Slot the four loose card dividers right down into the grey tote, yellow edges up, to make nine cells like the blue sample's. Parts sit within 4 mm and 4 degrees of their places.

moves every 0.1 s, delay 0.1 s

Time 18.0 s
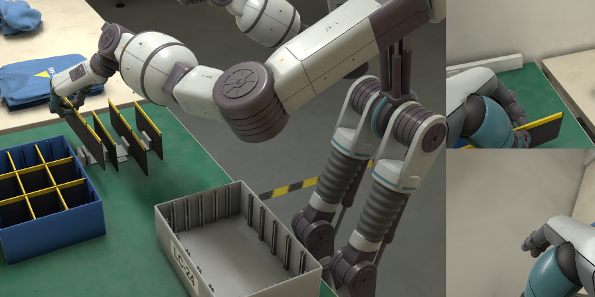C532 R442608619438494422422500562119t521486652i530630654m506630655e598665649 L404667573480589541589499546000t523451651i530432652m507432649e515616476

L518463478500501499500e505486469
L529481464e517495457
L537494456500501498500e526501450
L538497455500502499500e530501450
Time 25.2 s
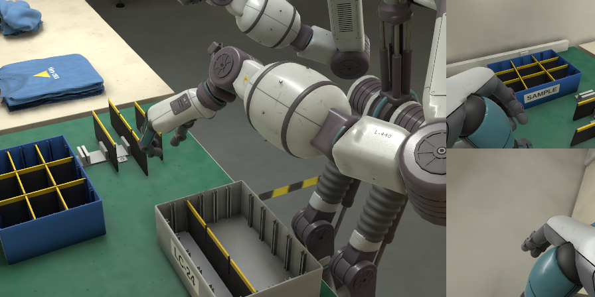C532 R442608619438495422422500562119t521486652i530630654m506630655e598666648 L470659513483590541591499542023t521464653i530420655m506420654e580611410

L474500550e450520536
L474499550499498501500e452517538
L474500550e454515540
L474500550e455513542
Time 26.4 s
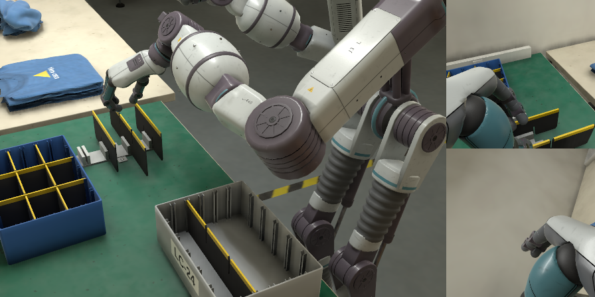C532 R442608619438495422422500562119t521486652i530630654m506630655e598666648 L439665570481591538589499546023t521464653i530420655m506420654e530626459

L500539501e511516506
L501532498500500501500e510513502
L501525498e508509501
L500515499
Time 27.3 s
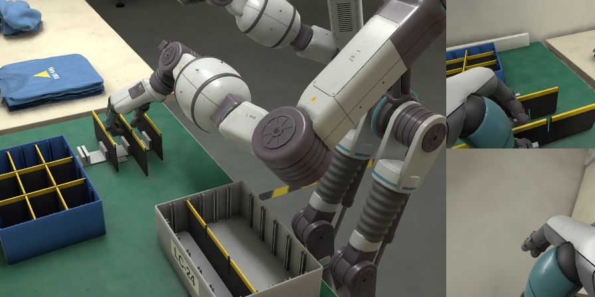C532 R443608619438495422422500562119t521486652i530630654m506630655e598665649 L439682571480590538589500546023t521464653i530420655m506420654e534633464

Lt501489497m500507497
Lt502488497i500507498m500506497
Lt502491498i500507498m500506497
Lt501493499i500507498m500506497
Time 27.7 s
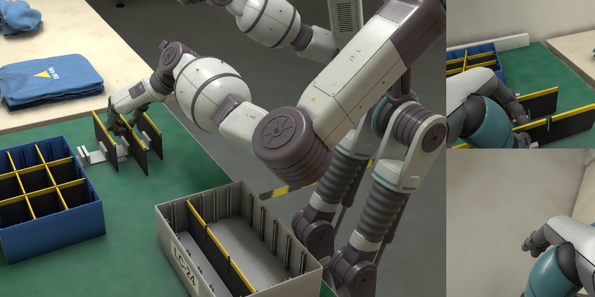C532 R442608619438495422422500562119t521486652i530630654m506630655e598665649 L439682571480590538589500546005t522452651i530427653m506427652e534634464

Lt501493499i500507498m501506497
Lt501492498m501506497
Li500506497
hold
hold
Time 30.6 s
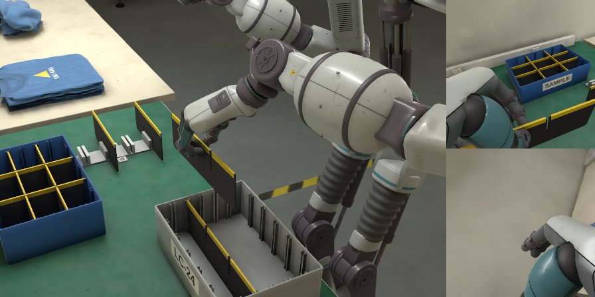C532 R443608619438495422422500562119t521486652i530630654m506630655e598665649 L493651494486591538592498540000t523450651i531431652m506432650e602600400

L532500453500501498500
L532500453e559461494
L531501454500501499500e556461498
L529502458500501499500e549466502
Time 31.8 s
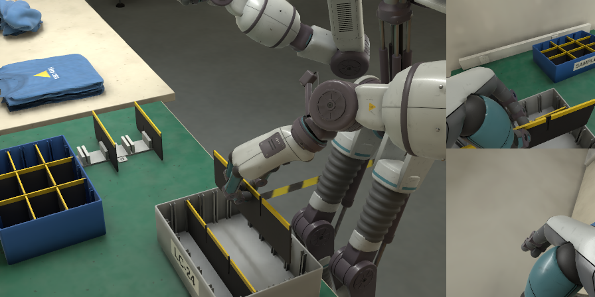C532 R442608619438495422422500562119t521486652i530630654m506630655e598665649 L514654462488592538592496538000t523450651i531431652m506432650e644575398

L502516499
L501516500500499501500
L500511501
L499507503501500501500
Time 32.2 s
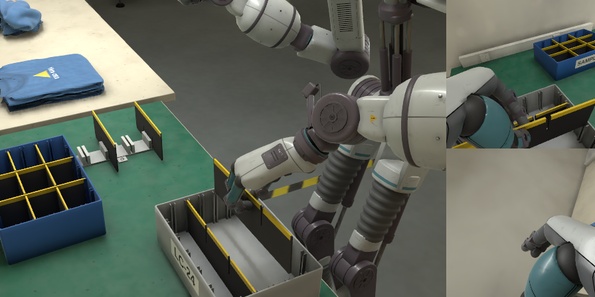C532 R443608619438495422422500562119t521486652i530630654m506630655e598665649 L515660462486592538592498539000t523450651i531431652m506432650e644576398

L499505501502500502500
L501508498504500502500
L502514497
L502521498502500501500
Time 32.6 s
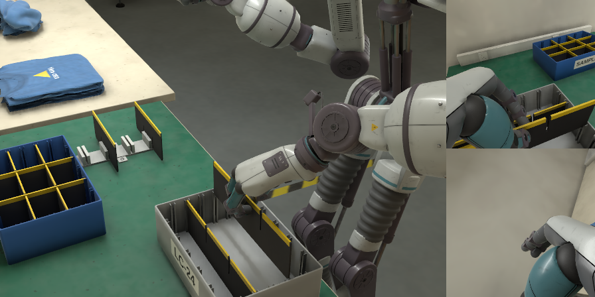C532 R443608619438495422422500562119t521486652i530630654m506630655e598665649 L515663462484590541592498539000t523450651i531431652m506432649e644577398

L501527499
L500531499
L500532499
L501529500
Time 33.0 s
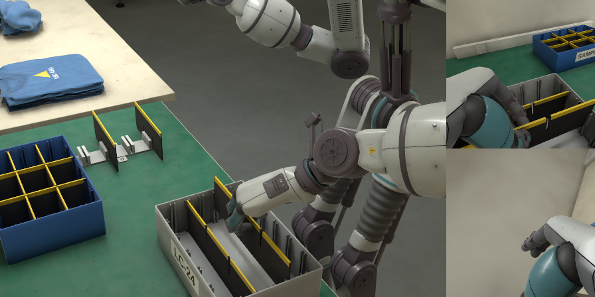C532 R442608619438495422422500562119t521486652i530630654m506630655e598665649 L515676462484589542592499539000t523450651i531431652m506432649e642583399

L501522500
L500515500
L500508500
hold
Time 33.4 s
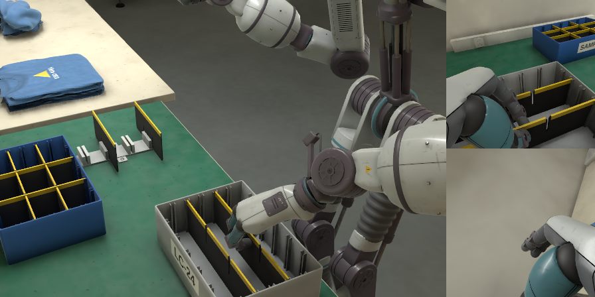C532 R442608619438495422422500562119t521486652i530630654m506630655e598665649 L515683462483589542592499539000t523450651i531430652m506432649e641586399

hold
Lt500494498i500504498m500503498
Lt500498499i500502499m500501499
Lt500501500i500499500m500499500
hold
Lt500501500i500499500m500499500
L500498500t500501500i500499500m500499500
L500488500t500503500i500497500m500497500
L500475500t500503500i500496500m500497500
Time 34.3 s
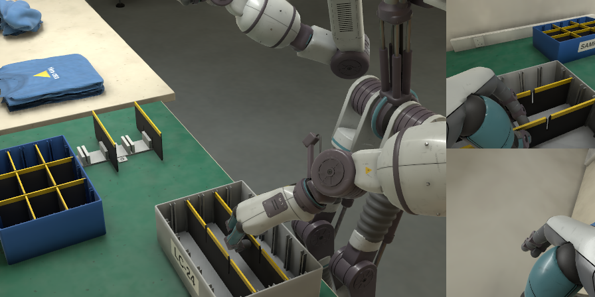C532 R443608619438495422422500562119t521486652i530630654m506630655e598665649 L515683462483589542592499539002t523452651i531428652m506430650e641587399

L499461501t500505500i500496501m500496501e505479497
L498453503t499508501i499496502m500495503e505477497
L489454512t499508502i499496502m500495504e496487496
L480463523t499506501
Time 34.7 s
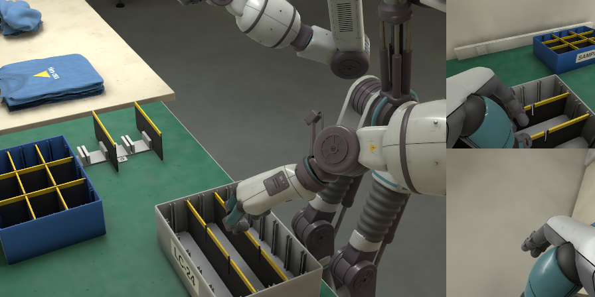C532 R443608619438494422422500562119t521486652i530630654m506630655e598666649 L514669462483589542592499539013t523457652i531423653m506425651e644580398

L470479535500500500500t499503501m500497502
L465492540499499500500t499502500
L463500543
L462500543499499500500i500499500e441537505
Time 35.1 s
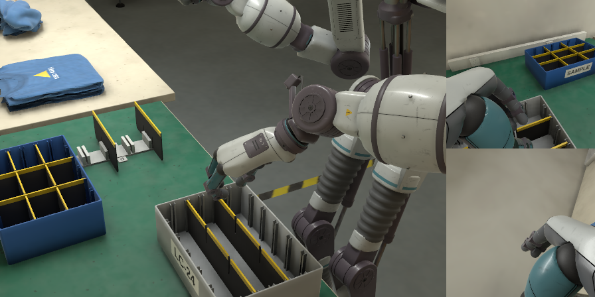C532 R443608619438495422422500562119t521486652i530630654m506630655e598666648 L504659474483590541592499540022t522463653i530421654m506421654e631586397

L463500544e439534509
L463499544499499500500e439533513
L463500543e440532517
L463500543499499501500e441530520
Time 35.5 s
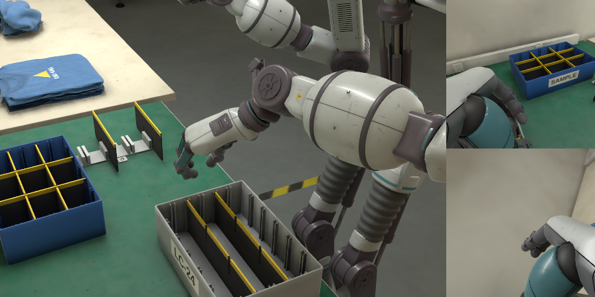C532 R443608619438495422422500562119t521486652i530630654m506630655e598666648 L489659492483590540591499541023t521464653i530420654m506420654e607601401

L464501543499499501500e442527523
L464500543e443525527
L463500543499499500500e444522530
L463500543499498500500e445519532
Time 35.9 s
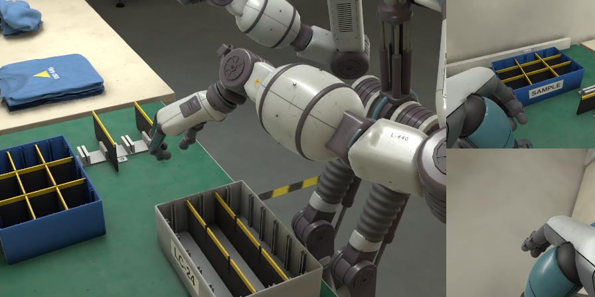C532 R442608619438495422422500562119t521486652i530630654m506630655e598666648 L474659509483590540591499542023t521464653i530420654m506420654e583612409

L463500543e447516534
L464501543499499501500e450514535
L464500543499499501500e452512537
L464499543e454510539
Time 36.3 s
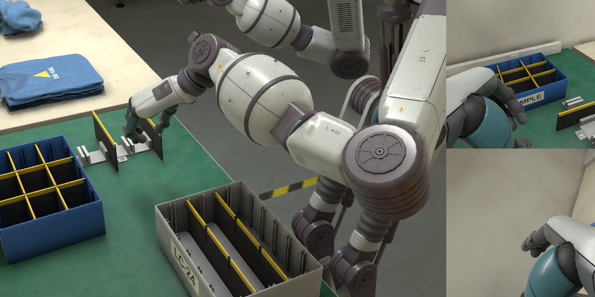C532 R442608619438495422422500562119t521486652i530630654m506630655e598666648 L457659529482591538590499543023t521464653i530420654m506420654e556620427

L463500543e456508541
L463501543499499501500e458506542
L464500543e460503543
L464501543499499501500e463502544
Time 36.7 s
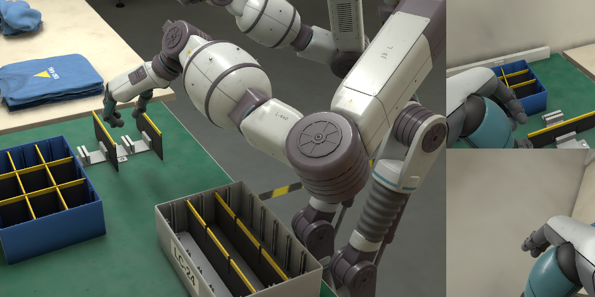C532 R442608619438495422422500562119t521486652i530630654m506630655e598666648 L443659544482591538590500544023t521464653i530420654m506420654e542622439

L464503542e467502545
L466509539499499501500e472503544
L475522529e484508535
L485535517500499501500e496513524
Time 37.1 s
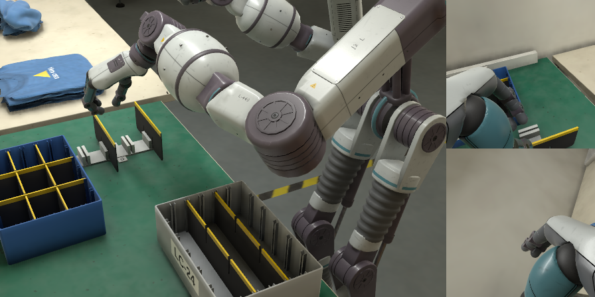C532 R442608619438495422422500562119t521486652i530630654m506630655e598666648 L429661561482591536589500545023t521464653i530420654m506420654e528622457

L494542506e505517513
L499540501e508517508
L501533498e509514504
L501525499e507510503
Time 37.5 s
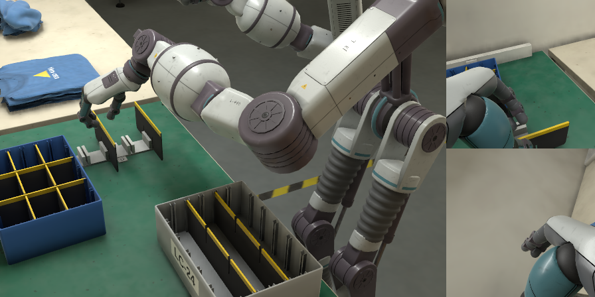C532 R443608619438495422422500562119t521486652i530630654m506630655e598666649 L425675566481591536589500546023t521464653i530420654m506420654e528628465

L500514499
hold
hold
hold
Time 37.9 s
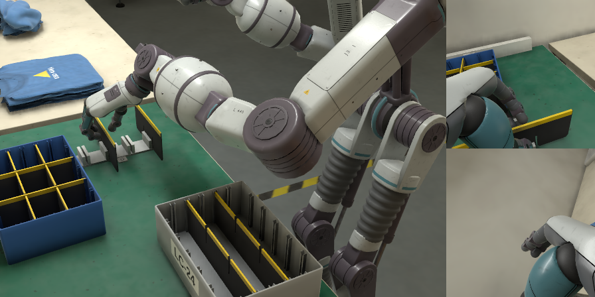C532 R442608619438495422422500562119t521486652i530630654m506630655e598666649 L425682566481591536589501546023t521464653i530420654m506420654e530630466

Lt500497501i500503500m499503500
Lt501491498i500507498m500507497
Lt501490498
Lt501489497i500507498m500506497
Lt501492499i500507498m500506497
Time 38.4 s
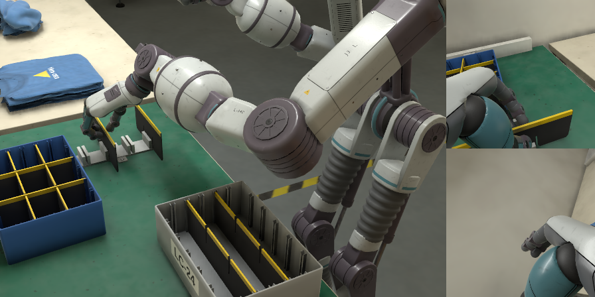C532 R442608619438495422422500562119t521486652i530630654m506630655e598666649 L425682566481591536589501546010t522457652i530426653m506426652e530630466

Lt501493499i500507498m500506497
Lt501493499i500506498m500506497
Lt501491497i500506497m500506496
Li500506497
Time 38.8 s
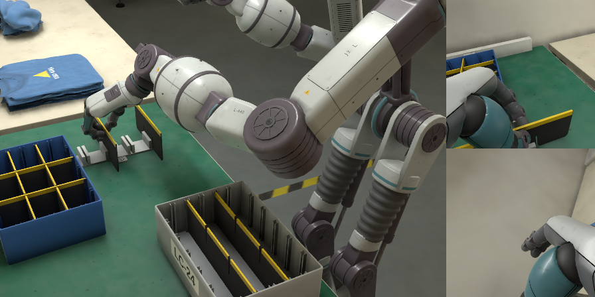C532 R443608619438495422422500562119t521486652i530630654m506630655e598666649 L425682566481591536589501546000t523451651i531431651m506431650e530630466

hold
Lm501505498
hold
L500498500
L500488500
L500475500
L500459500e490483494
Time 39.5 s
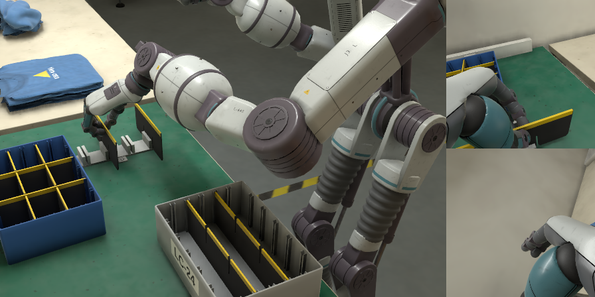C532 R442608619438495422422500562119t521486652i530630654m506630655e598666649 L425679566481591536589501546000t523450651i531432651m506432650e530630465

L500450499e487478493
L502444496500498499500e487477491
L507448491500496499500e492481489
L517464477500492499500e503491482
